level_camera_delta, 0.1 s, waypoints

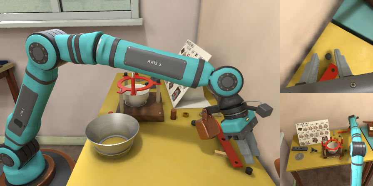R 306 391 398, 35 85 -38, -74 0 -67, 33. Base. Camera 455, -1 43 90, 100 2 0

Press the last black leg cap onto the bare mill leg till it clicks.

R502501498500500500500 B500500500
